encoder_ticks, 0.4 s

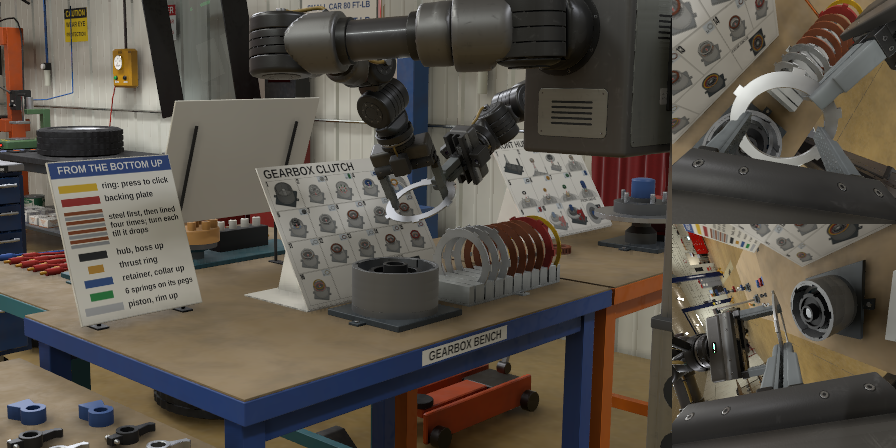R joints 84 36 -110 118 -12 1 -18, 438 4 1062, 0 87 -50, 0 -50 -87, 2. L joints 87 32 -96 120 -54 -4 115, 440 61 1037, 0 -50 -87, -87 -43 25, 87. Torso joints 846. Camera -720 1420 1268, 71 -69 -16, -70 -71 0
3001,2456,796,3388,1909,2055,1841,2,3040,2408,951,3408,1429,2001,3356,87,846

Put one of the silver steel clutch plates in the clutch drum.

3002,2457,796,3389,1908,2056,1842,22,3040,2408,951,3409,1430,2000,3356,110,846
